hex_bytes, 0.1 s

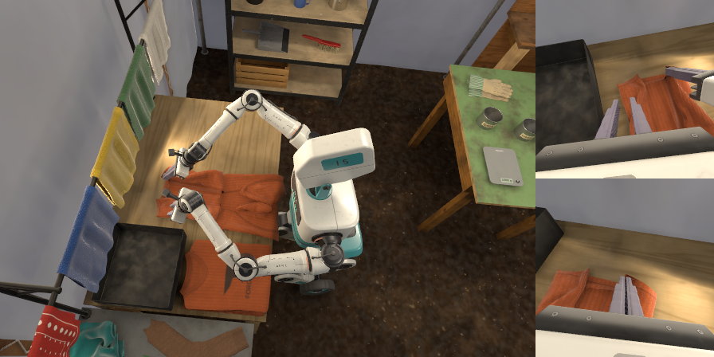R -379 1462 742, -63 77 -8, -1 9 100, 2. L -318 1393 552, -45 87 20, 22 -11 97, 25. Base. Camera 2304, 5 89 45, 100 -6 0

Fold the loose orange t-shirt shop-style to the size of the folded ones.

7C98278228087FF7F5FB4800800800800800800CE0800800800
